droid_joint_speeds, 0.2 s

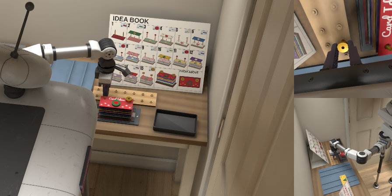R joints -31 97 92 99 83 87 22, 731 -167 42, 0 0 -100, -100 1 0, 22. Torso joints 554. Base. Camera -738 -356 1434, 72 1 -69, 8 -99 7

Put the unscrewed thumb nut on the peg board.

[0.01, -0.06, 0.07, 0.00, 0.07, -0.06, 0.00, 0.91, 0.000, 0.000, 0.000, 0.00]
